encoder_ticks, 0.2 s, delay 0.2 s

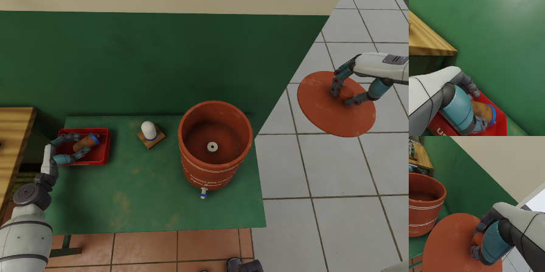R joints 58 106 -37 134 88 -41 16, 511 -392 428, 5 2 -100, 91 41 6, 18, tips 21 37 153, 29 77 154, 6 75 154. L joints 33 47 -22 70 138 -23 -19, 763 441 53, 41 -83 -39, -90 -45 0, 52, tips 22 -20 153, 30 -94 155, 5 -92 155. Torso joints 482. Camera 286 99 925, 39 -16 -91, -29 -95 4
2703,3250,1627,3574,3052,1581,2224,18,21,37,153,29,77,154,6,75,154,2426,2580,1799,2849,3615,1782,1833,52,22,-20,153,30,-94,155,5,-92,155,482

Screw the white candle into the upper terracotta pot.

2705,3252,1629,3576,3056,1580,2224,4,23,52,148,30,67,151,7,72,153,2422,2607,1792,2880,3610,1796,1862,79,22,-8,153,30,-107,155,6,-108,154,482
